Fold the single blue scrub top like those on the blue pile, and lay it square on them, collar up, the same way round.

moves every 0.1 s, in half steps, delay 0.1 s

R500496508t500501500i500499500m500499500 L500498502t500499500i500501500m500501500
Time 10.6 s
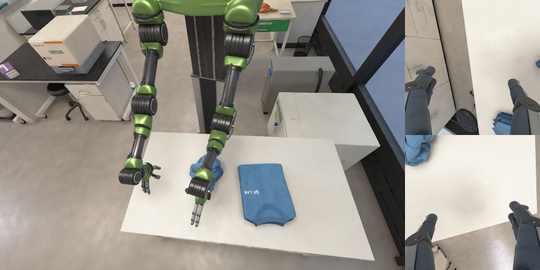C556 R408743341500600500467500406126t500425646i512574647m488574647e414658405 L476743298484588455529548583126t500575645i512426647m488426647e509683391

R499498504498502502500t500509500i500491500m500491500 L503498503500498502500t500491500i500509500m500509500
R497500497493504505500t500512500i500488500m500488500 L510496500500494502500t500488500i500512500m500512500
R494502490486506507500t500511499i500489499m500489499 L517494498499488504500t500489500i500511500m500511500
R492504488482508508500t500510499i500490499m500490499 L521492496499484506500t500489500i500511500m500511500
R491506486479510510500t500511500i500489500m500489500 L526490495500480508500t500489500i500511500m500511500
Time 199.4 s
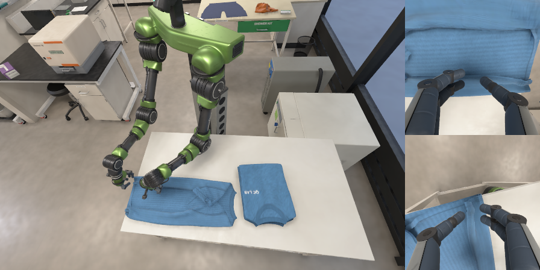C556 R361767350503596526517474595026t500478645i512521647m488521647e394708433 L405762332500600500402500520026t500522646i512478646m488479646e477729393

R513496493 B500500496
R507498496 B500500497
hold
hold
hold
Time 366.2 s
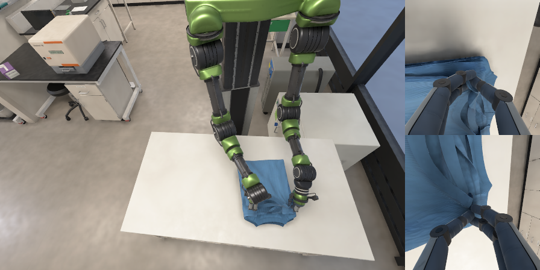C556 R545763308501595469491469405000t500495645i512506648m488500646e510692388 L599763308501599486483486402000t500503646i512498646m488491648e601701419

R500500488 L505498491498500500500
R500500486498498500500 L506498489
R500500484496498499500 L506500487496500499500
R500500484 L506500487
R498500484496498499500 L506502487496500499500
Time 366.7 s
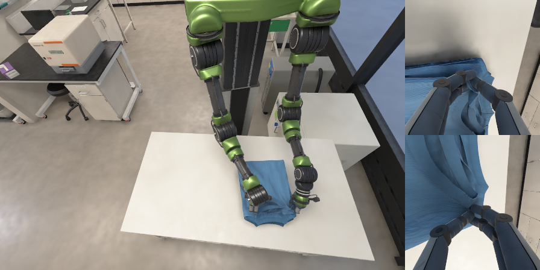C556 R545763305501595468492468406000t500495645i512506648m488500646e511691385 L600763305501599485483485403000t500503646i512498646m488491648e602700417

R498502486496498499500 L506502487
R498502486 L506502489496500499500
R500504488496500499500 L506504489496500499500
R500506488 L503508490496500499500
R499508490 L503510490496500499500
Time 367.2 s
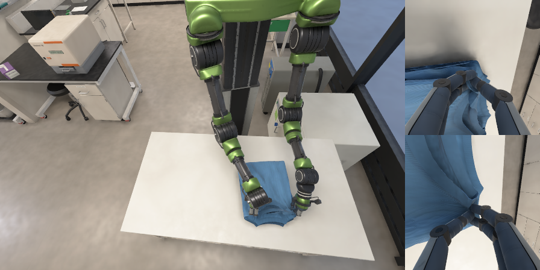C556 R545764301502594466493466406000t500495645i512506648m488500646e511689383 L601764302501598483483483403000t500503646i512498646m488491648e602699415

R499510492498500502500 L503512492496500499500
R499510492 L503510494496500499500
R499508496 L501508496496500499500
R498504498498500500500
L500502500
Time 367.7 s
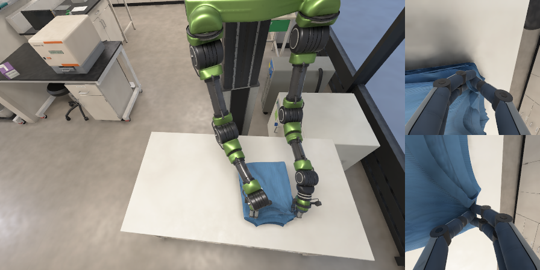C556 R545766299501593464493464407000t500495645i512506648m488500646e512687381 L602766300501598480483481403000t500503646i512498646m488491648e602699414

hold
hold
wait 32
Rt500515492i500485492m500491495 L500498500t500485491i500509495m500516492
R498496500t500502497i500497496m500503499 Lt500498496i500497498m500505496
Rt500485500i500514499m500519501 L500496498t500517499i500483500m500489498
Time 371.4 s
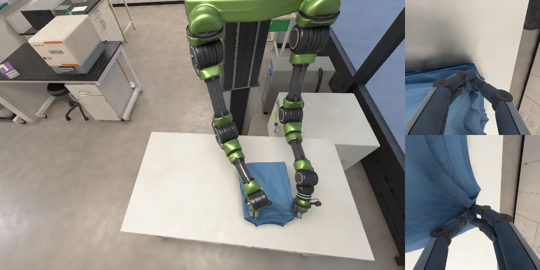C556 R545767299501593464493464407000t500495645i512506648m488501646e512688381 L602766300501598480483480404000t500503646i512498646m488492648e602699414

R498494500t500477501i500521499m500524501 Lt500524500i500481501m500481499
R498494500t500478501i500521500m500522501 L500494498t500525501i500478502m500479500
Ri500512500 Lt500514501i500486501m500487500
R498494502t500495500 L500494500t500505500i500493500m500495500
Rm500503500 L500496500m500499500
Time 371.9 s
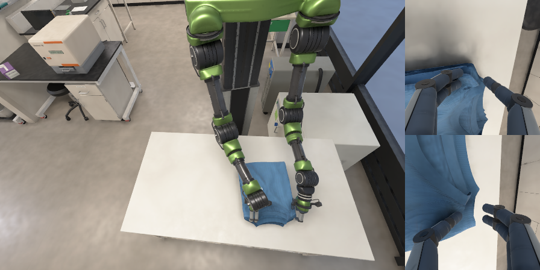C556 R545766298501593464493464407037t500472645i512527647m488526647e512687381 L602766299501598479483480404039t500529646i512474647m488472646e602699413

R498494502t500499500 L500494498
hold
R498496500 L500494498
R500496500
R498494500 L500496500
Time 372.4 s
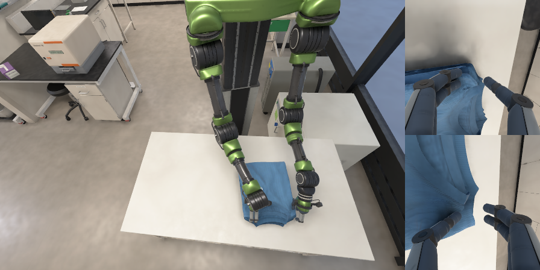C556 R544765298501593464493464407039t500471645i512527647m488528647e512687381 L602765299501598479483480404039t500529645i512473647m488472646e602698413

L500496500
hold
hold
R500498502
L500498502
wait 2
R500490502 L500490502
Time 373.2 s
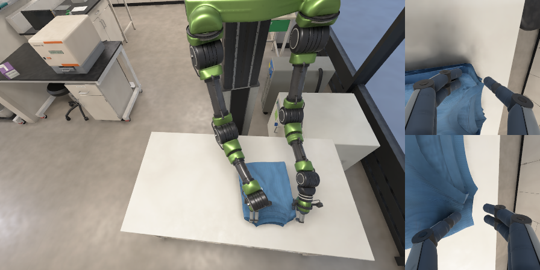C556 R544765298501593464493464407039t500471645i512527647m488528647e512687381 L602765298501598479483480404039t500529645i512473647m488472646e602698412

R499482504498500500500 L500482502
R497472504496500499500 L502472502500500502500
R497468504 L501468504
R497466506494500499500 L503464505
R497466508 L503464505
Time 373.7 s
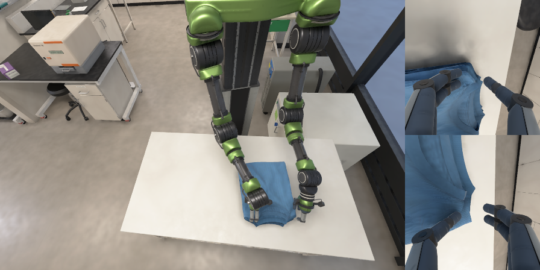C556 R544761298502593462493462408040t500471645i512527647m488528647e511689382 L603761299501598479483480404039t500529645i512473647m488472646e603699413

R495466509494498501500 L505466507
R494468513494498501500 L507468511
R491470519494500501500 L510470518
R491470523494500499500 L509470519
R490474525 L509474519
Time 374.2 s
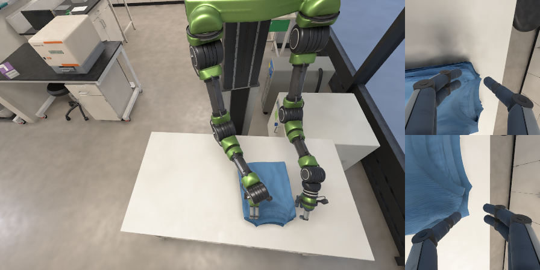C556 R543754300502591458493459409040t500471645i512527647m488528647e510692387 L604754300500598479483480404039t500529645i512473647m488472646e603699415

R491478521496500499500 L508478517
R494488515
hold
hold
L500498502
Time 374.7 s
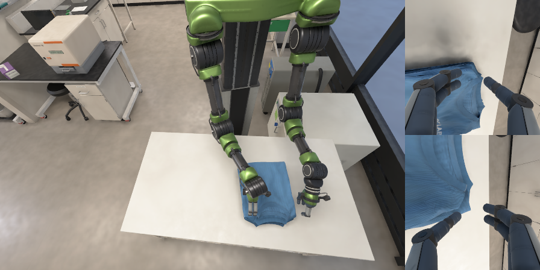C556 R542751303502590456493457410040t500471645i512527647m488528647e508695392 L606751303500598479483480404039t500529645i512473647m488472646e603700418

hold
hold
hold
R506498513t500504500i500496500m500496500 L507490509498500500500t500504500i500495500m500496500
R515498524t500512500i500489500m500488500 L516484516496500499500t500513500i500487500m500487500
R527500538t500504500i500499500m500498500 L527474524494500499500t500520500i500479500m500480500
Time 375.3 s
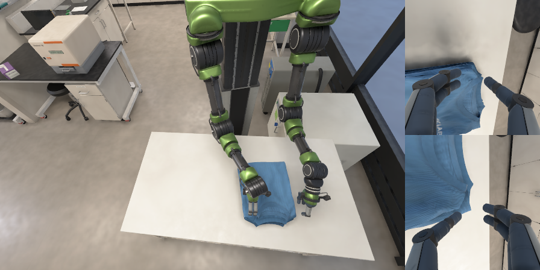C556 R542751304502590457493457410035t500473645i512526647m488526647e508695392 L606750303501598479483480404044t500531645i512470647m488470646e603700418

R534500547t500505499i500495499m500496499 L534470531494500499500t500525500i500475500m500475500
R539502556t500503500i500496500m500496500 L541464538492500499500t500521500i500478500m500478500
R542502560502500500500t500504500 L546460545492502499500
R538504562t500503500i500496500m500496500 L550460549490502499500
R534504561t500505499i500496499m500496499 L549462551490502499500
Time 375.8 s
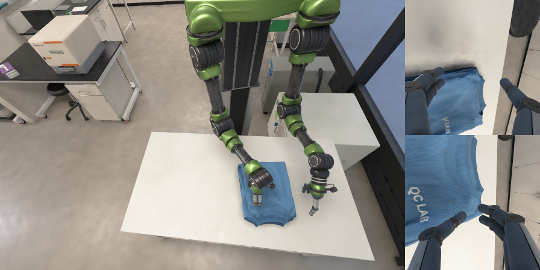C556 R550751314502590457493457410020t500481645i512518647m488518647e508697399 L614744310501597474482474405103t500560646i512440647m488440647e604702426

R527504556502500498500t500501500i500498500m500498500 L549466553492502499500
R521504553t500504499i500496499m500496499 L549470555492502499500
R517506551504500499500t500499501i500500501m500500501 L549472557
R515508551504500501500 L549472557494500499500
R513506548504500501500 L547472557494500499500
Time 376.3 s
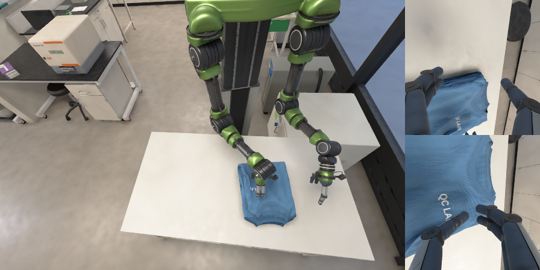C556 R555753325502591458493459409014t500484645i512515646m488515647e508700406 L625737321501595468481469407105t500561646i512439647m488439647e604704436

R513508548i500501500 L546474559492502499500
R512508546504500501500 L546474559492502497500
R512508544 L546476561494502497500
R510510542504500501500 L548476563494500499500
R511510538504500499500 L547478565494502499500
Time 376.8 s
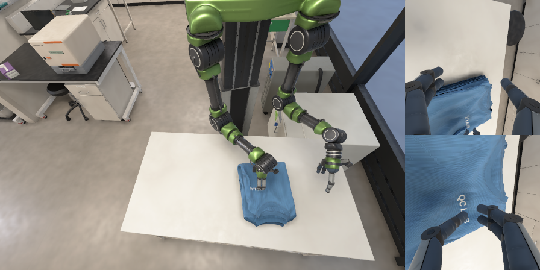C556 R558755335501592461493461408016t500483646i512516647m488516647e507701411 L635732333502593464480465409105t500561646i512439647m488439647e602705445

R507510535 L545480567494502499500
R505510533 L545482565494502499500
R504510529502500500500 L540484562494500499500
R503510523504500501500 L537488556494500499500
R502508516 L530490547
